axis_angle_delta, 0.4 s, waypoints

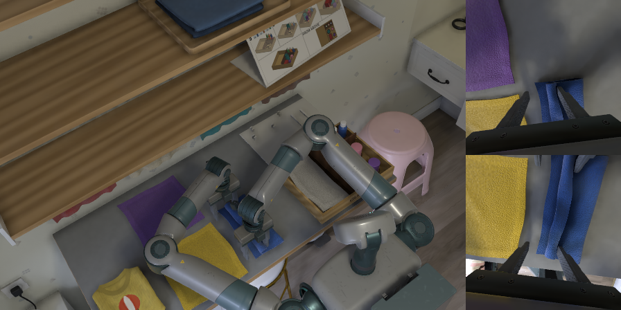R 395 141 23, 0 0 -100, 0 -100 0, 74. L 592 137 23, 0 0 -100, -1 -100 0, 74. Base. Camera -320 573 1588, 55 -30 -78, -57 -82 -8

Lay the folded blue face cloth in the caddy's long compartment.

right position: 0.0 4.5 0.9; rotation: 0.83 -0.55 0.04 0.1
left position: 0.0 4.5 0.9; rotation: 0.69 0.36 0.63 0.1
base: 0.0 0.0 0.0
